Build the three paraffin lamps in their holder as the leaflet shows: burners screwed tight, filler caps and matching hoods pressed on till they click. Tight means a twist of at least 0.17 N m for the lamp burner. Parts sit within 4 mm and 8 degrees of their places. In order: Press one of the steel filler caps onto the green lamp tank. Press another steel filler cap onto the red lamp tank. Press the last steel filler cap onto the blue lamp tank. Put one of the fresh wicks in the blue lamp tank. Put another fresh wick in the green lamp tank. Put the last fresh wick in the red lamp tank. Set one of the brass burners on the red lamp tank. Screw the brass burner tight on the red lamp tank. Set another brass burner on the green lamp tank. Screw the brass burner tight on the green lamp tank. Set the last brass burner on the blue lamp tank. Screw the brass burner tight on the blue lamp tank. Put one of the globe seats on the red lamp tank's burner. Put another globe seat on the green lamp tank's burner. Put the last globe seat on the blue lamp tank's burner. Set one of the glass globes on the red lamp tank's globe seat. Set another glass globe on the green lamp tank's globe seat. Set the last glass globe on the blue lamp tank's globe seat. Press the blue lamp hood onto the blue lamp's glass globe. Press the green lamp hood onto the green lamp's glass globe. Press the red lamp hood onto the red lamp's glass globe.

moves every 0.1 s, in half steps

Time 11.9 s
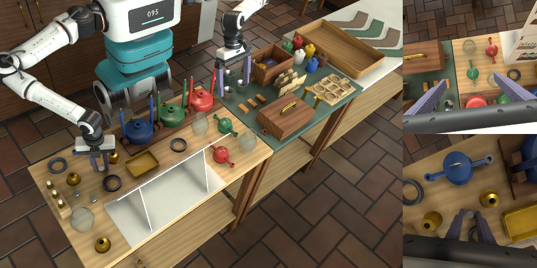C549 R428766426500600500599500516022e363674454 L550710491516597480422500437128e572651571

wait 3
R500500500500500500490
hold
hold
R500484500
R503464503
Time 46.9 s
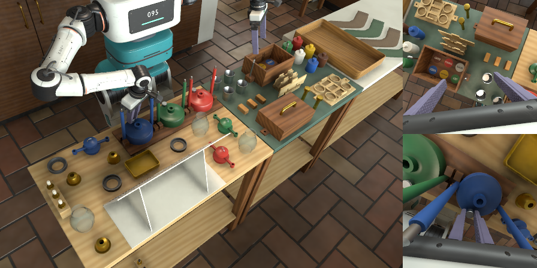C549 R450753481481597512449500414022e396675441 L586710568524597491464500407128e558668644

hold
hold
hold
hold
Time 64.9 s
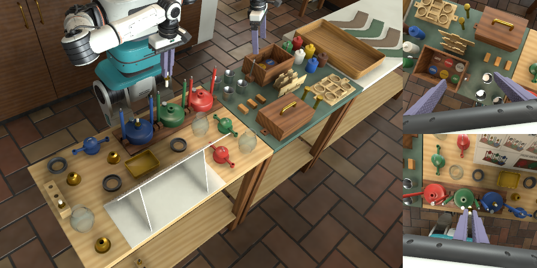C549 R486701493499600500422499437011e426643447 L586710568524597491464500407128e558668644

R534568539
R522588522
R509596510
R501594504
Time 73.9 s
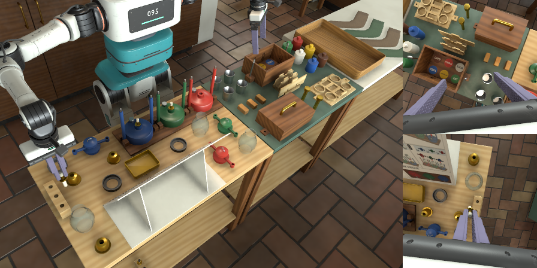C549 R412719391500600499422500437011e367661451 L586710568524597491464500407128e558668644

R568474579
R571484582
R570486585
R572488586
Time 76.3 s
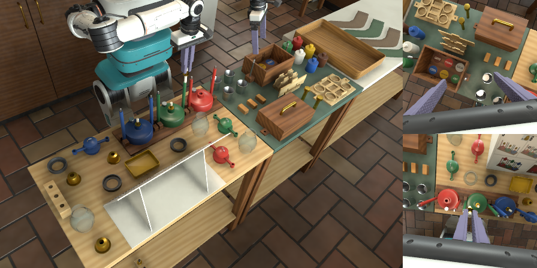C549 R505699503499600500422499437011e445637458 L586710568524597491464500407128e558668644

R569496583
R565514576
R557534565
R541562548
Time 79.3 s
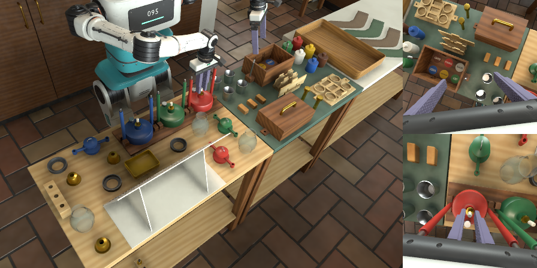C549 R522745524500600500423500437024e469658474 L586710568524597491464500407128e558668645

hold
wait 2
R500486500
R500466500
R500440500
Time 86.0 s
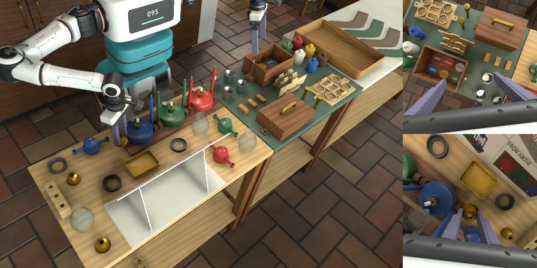C549 R447741447500600500464500407038e371665449 L586710568524597491464500407128e558668644

R579466556e577476466
R585478561e591478468
R587482560502494499500e599484474
R587484560502474499500e601484482
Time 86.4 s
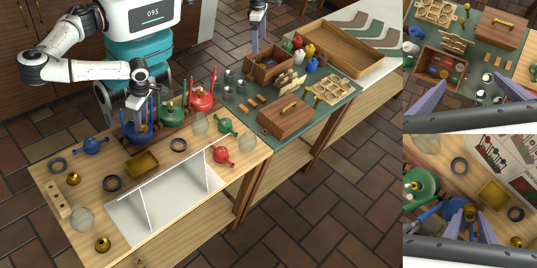C549 R466736460499600500468500405038e391660442 L586710568524597491464500407128e558668644

R585484561501454497500
R585484561499438498500
R585484561499428498500
R585486561501420497500
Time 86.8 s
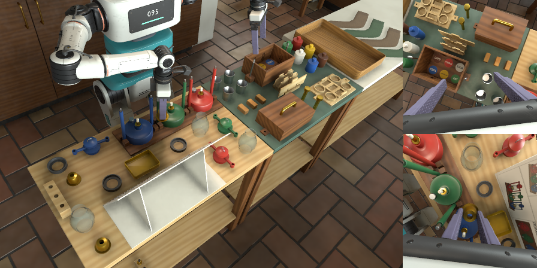C549 R485732474499600500518500402038e415657441 L586710568524597491464500407128e558668644

R582486559502416499500
R580484558500414500500
R579484556499412498500
R576486553501412497500
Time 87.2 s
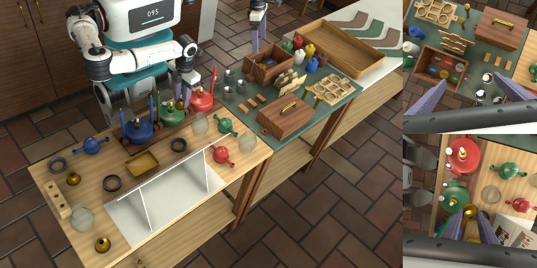C549 R502729487499600500576500434038e436657447 L586710568524597491464500407128e558668644

R576486553501412497500e578498540
R577488555499412498500e579492548
R579486556499412498500
R578484559499414498500
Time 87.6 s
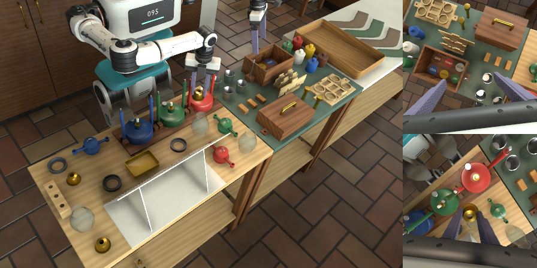C549 R520726499499600500600501496038e454657458 L586710568524597491464500407128e558668644

R572484565501418497500
R550486570501428497500
R524490572499440498500
R493498568499450498500
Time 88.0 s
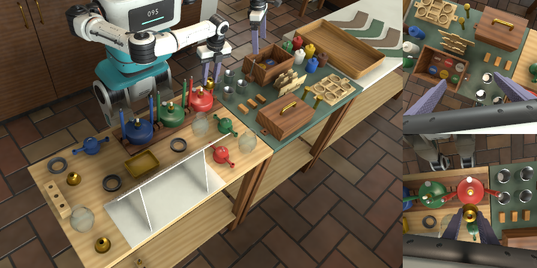C549 R528723515500600500589500547038e466657471 L586710568524597491464500407128e558668644

R472508562500460500500
R469530546500472500500
R478548528500482500500
R488548514
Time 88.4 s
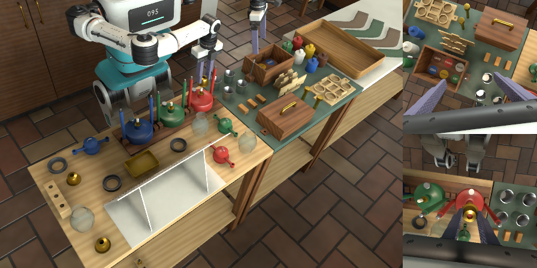C549 R522731524500600499578500563038e468659472 L586710568524597491464500407128e558668644

R496536506
R500520500
R500506500
hold
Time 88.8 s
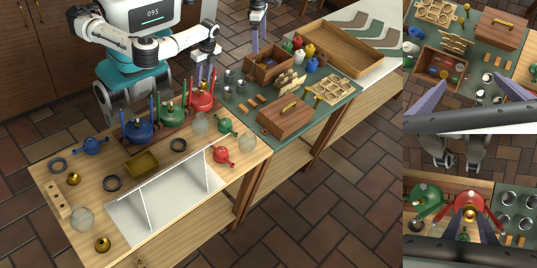C549 R522735524500600500578500563038e468662472 L586710568524597491464500407128e558668644

hold
R499512498
R499526496
R499538496
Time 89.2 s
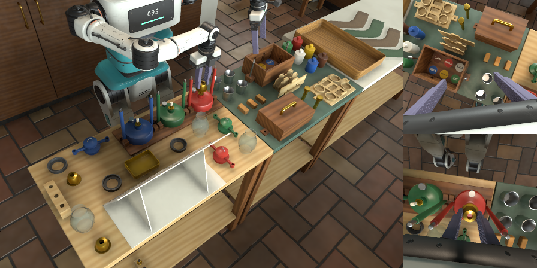C549 R522739524500600500578500563038e468663472 L586710568524597491464500407128e558668644

R499542498
R500536500
R501524502
R500518500
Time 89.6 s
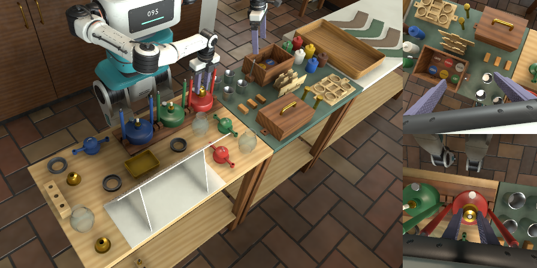C549 R522746524500600499578500563038e468667472 L586710568524597491464500407128e558668644

R500518500
R500512500
hold
hold
R502504499500546500500
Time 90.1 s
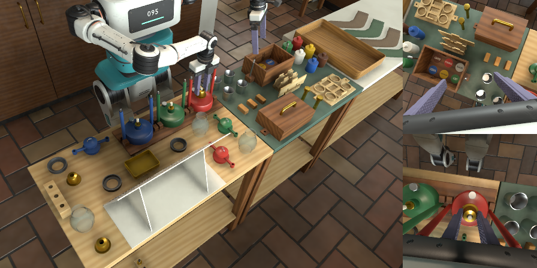C549 R522747524500600500578500563038e469668472 L586710568524597491464500407128e558668644

R502504499500594500500
R502502499502612499500
R502502499502614499500
R502502499500614500500
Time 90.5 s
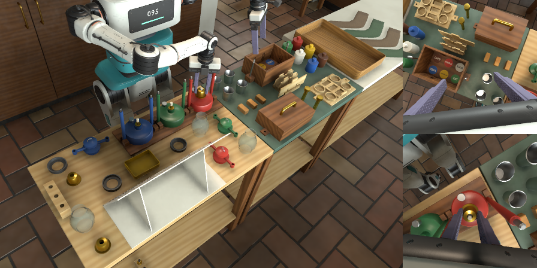C549 R522747524500600500599500490038e469669472 L586710568524597491464500407128e558668645

R502502499500614500500
R504502499500614500500
R504502499500614500500
R502502499500614500500
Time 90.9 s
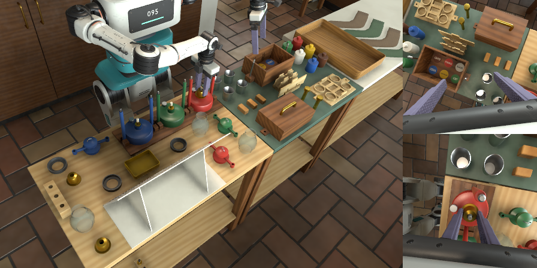C549 R522747524500600500557500418038e469669473 L586710568524597491464500407128e558668644

R501502497500612500500
R501502497500612500500
R501502497500614500500
R501502497499614498500
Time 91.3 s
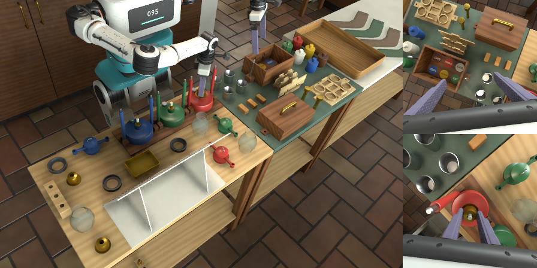C549 R522747524500600500475500403038e469669472 L586710568524597491464500407128e558668644

R501502497499612498500
R499502498500612500500
R499502498500614500500
R499500498500612500500
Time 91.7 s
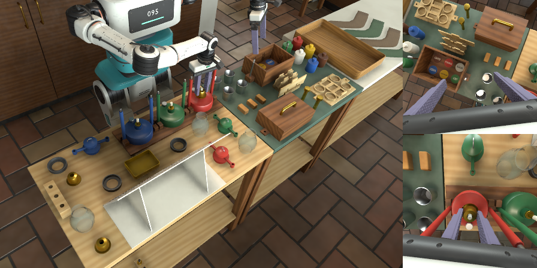C549 R522747523500600500410500456038e468669472 L586710568524597491464500407128e558668644

R499500498500612500500
R499500498500612500500
R499500498500604500500
R499500498500564500500
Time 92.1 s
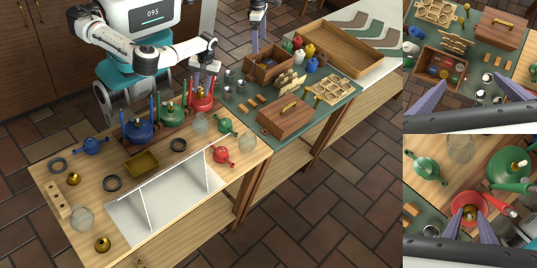C549 R522748523500600500407500537038e468669472 L586710568524597491464500407128e558668644

R499500498500522500500
hold
hold
R500500500500500500514
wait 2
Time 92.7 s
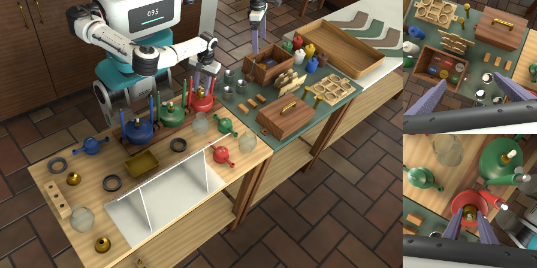C549 R522748523500600500411500546038e468670472 L586710568524597491464500407128e558668644

hold
hold
hold
R500500500500492500500
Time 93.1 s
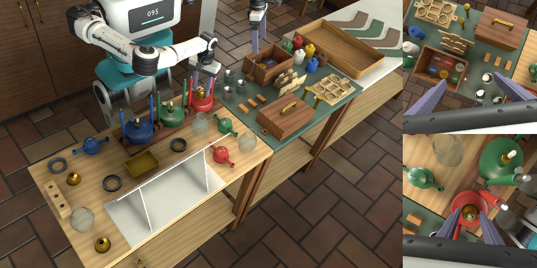C549 R522748523500600500411500545052e468670472 L586710568524597491464500407128e558668644

R501500502500452500500
R501500502500408500500
R501500502500388500500
R501500502500384500500
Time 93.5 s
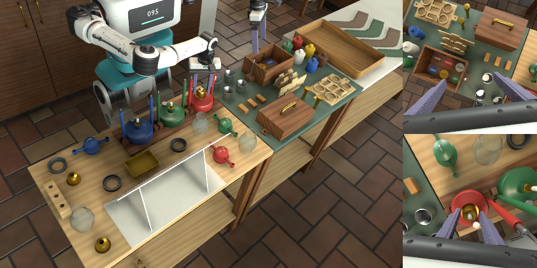C549 R522748523500600500402500478052e468669472 L586710568524597491464500407128e558668644

R500500500500384500500
R500500500500384500500
R500500500500384500500
R500500500500384500500
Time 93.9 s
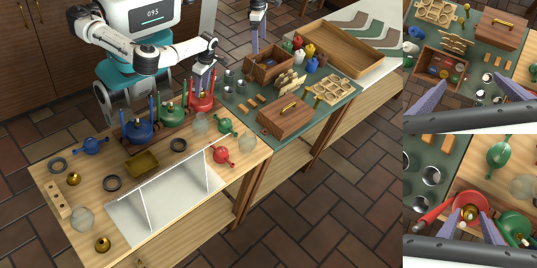C549 R522748524500600500456500410052e469669472 L586710568524597491464500407128e558668644

R500500500500384500500
R500500500500384500500
R500500500500386500500
R500500500502386499500
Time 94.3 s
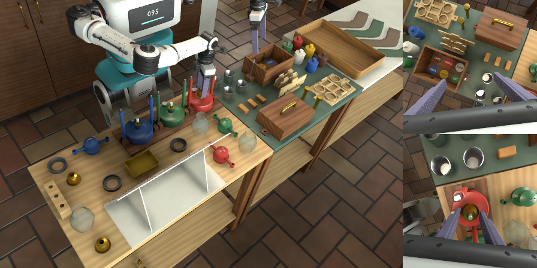C549 R522748524500600500542500409052e469669472 L586710568524597491464500407128e558668644

R500500500502384499500
R500500500500384500500
R500500500500384500500
R502500499500384500500
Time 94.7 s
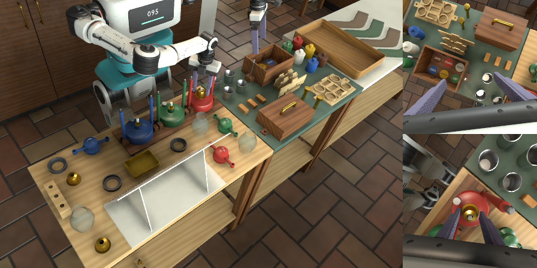C549 R522748524500600500597500476052e469669472 L586710568524597491464500407128e558668644

R502500499500386500500
R500500500500386500500
R500500500500384500500
R500500500500384500500
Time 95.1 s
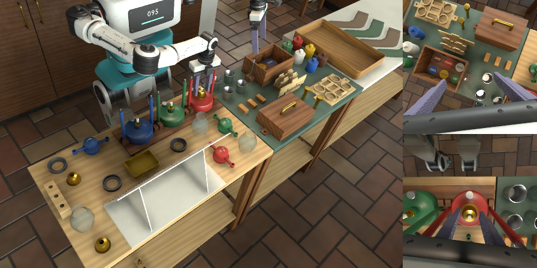C549 R522748524500600500580500560052e469669472 L586710568524597491464500407128e558668644

R500500500500384500500
R500500500500384500500
R499500498500384500500
R499500498500386500500
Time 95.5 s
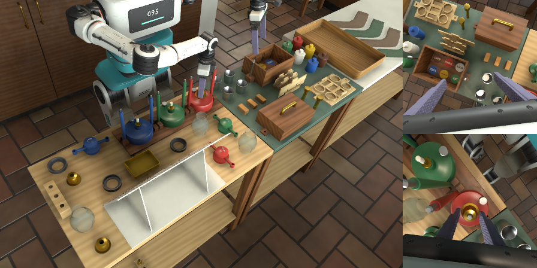C549 R522748523500600500504500600052e468669472 L586710568524597491464500407128e558668644

R500500500500386500500
R501500502500392500482
R500500500500434500500
R498500501500478500500
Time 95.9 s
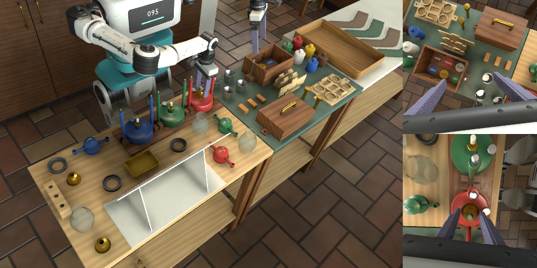C549 R522748523500600500445499584051e468669472 L586710568524597491464500407128e558668644

hold
R500500500
hold
R500500500499508498500
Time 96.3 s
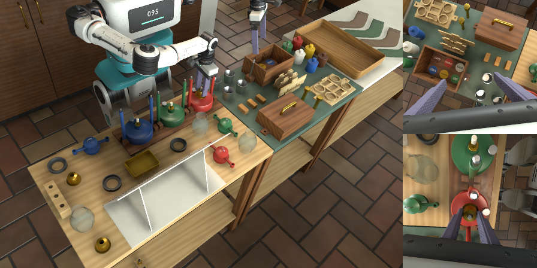C549 R522748523500600500445500584038e468669472 L586710568524597491464500407128e558668644

R500500500500546500495
R500500500500586500500
R500500500500604500500
R500500500500608500500
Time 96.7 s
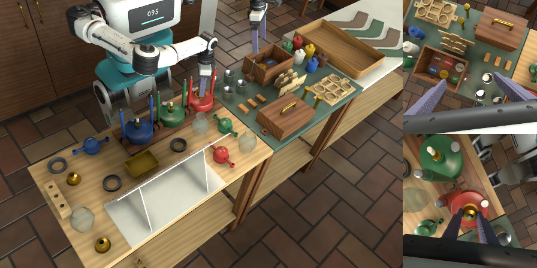C549 R522748523500600500507500600038e468669472 L586710568524597491464500407128e558668644

R500500500500608500500
R500500500500608500500
R500500500500608500500
R500500500500606500500
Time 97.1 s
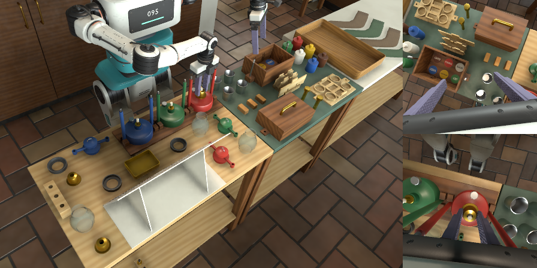C549 R522748523500600500578500562038e468669472 L586710568524597491464500407128e558668644

R500500500500606500500
R500500500500608500500
R500500500500608500500
R500500500502608499500
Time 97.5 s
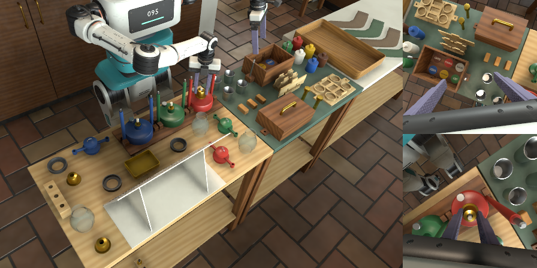C549 R522748523500600500599500485038e469669472 L586710568524597491464500407128e558668644

R500500500502608499500
R500500500500608500500
R500500500500608500500
R500500500500608500500
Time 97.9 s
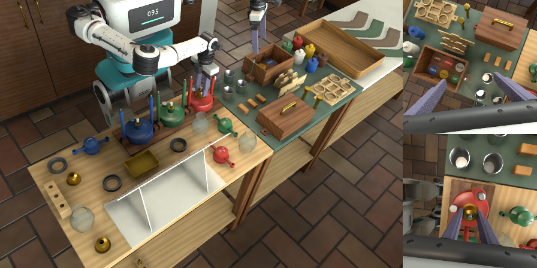C549 R522748523500600500556500417038e468669472 L586710568524597491464500407128e558668644

R500500500500608500500
R500500500500608500500
R500500500500608500500
R500500500500608500500
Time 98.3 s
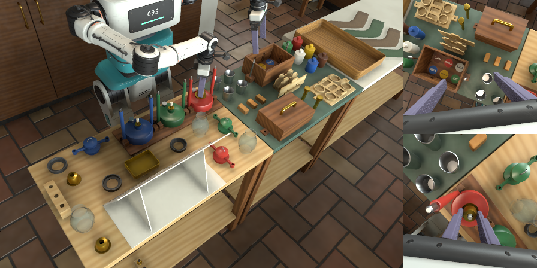C549 R522748523500600500476500403038e468669472 L586710568524597491464500407128e558668644

R500500500500608500500
R500500500500606500500
R500500500500606500500
R500500500500608500500
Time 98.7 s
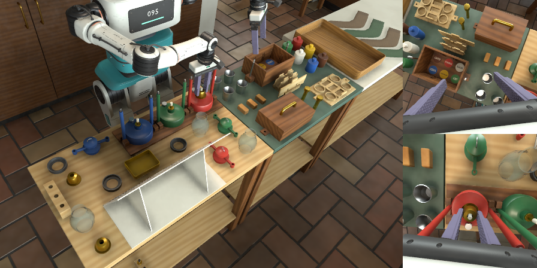C549 R522748523500600500413500451038e468669472 L586710568524597491464500407128e558668644

R500500500500608500500
R500500500500608500500
R500500500500608500500
R500500500500600500500
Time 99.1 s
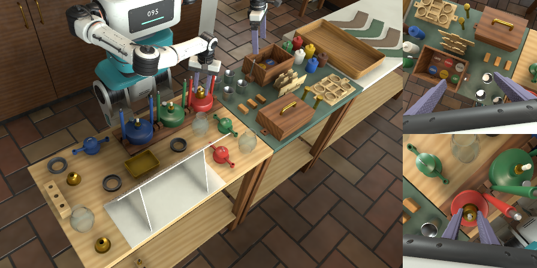C549 R522748523500600500405500531038e468670472 L586710568524597491464500407128e558668644

R500500500500562500500
hold
R500500500500504500500
hold
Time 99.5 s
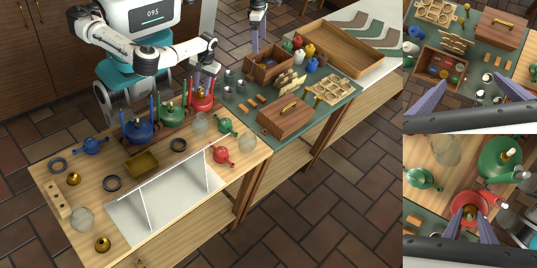C549 R522748523500600500412500548038e468670472 L586710568524597491464500407128e558668644

hold
R500500500500500500515
R500500500500500500514
hold
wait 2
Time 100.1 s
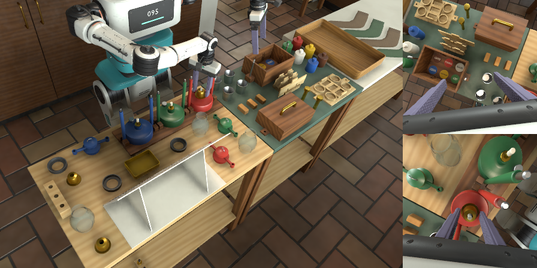C549 R522748523500600500412500548052e468670472 L586710568524597491464500407128e558668644

hold
R500500500500492500500
R500500500500454500500
R500500500500412500500
